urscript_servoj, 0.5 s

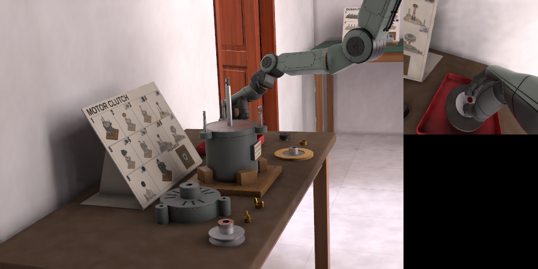R joints 6 16 67 25 -52 -15, 675 45 62, -4 29 -96, 100 8 -2, 20, tips 19 35 148, 31 73 150, 8 75 150, -14 51 67. Torso joints 758. Camera -480 1599 539, 62 -75 -24, -78 -63 -7
servoj([0.1030, 0.2846, 1.1776, 0.4412, -0.9061, -0.2550])
rq_move(211)
set_thumb([0.019, 0.035, 0.148])
set_index([0.031, 0.073, 0.150])
set_middle([0.008, 0.075, 0.150])
set_ring([-0.014, 0.051, 0.067])
set_torso([0.758])

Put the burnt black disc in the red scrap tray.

servoj([0.1050, 0.3057, 1.0696, 0.4757, -0.8294, -0.3083])
rq_move(204)
set_thumb([0.019, 0.033, 0.148])
set_index([0.031, 0.075, 0.150])
set_middle([0.008, 0.077, 0.150])
set_ring([-0.013, 0.051, 0.067])
